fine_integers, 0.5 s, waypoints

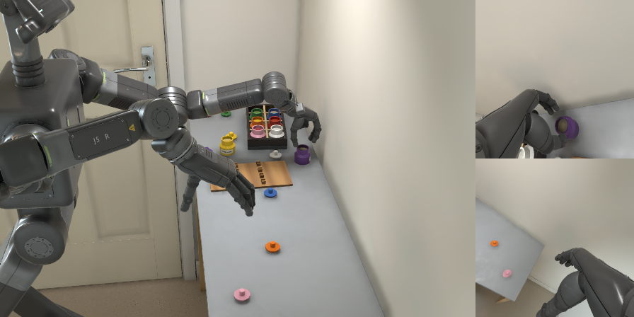R 384 -328 338, 0 0 -100, 100 0 0, 96, tips 15 -12 123, 21 106 124, 4 106 125, -13 107 122, -28 104 102. L 673 332 77, 0 0 -100, -90 -44 0, 46, tips 15 -16 124, 24 -77 126, 7 -77 125, -10 -40 66, -21 -39 60. Base. Camera 360 -1267 1030, 6 84 -53, 100 -7 -1
38355,-32775,33832,-22194,-22197,6,9600,1494,-1202,12307,2112,10563,12425,395,10632,12533,-1255,10667,12163,-2816,10435,10223,67325,33236,7723,26652,-16632,-74,4567,1523,-1634,12429,2422,-7700,12557,658,-7703,12528,-961,-3997,6580,-2147,-3942,5991,0,0,0

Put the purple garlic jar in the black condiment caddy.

38348,-32748,33843,-22199,-22201,6,9600,1492,-1200,12307,2113,10562,12425,393,10631,12533,-1256,10666,12164,-2816,10434,10224,67225,33573,5544,26552,-16843,13,4622,1528,-1777,12429,2371,-7555,12557,656,-7557,12526,-965,-3990,6544,-2130,-3971,5911,-2,-12,-2
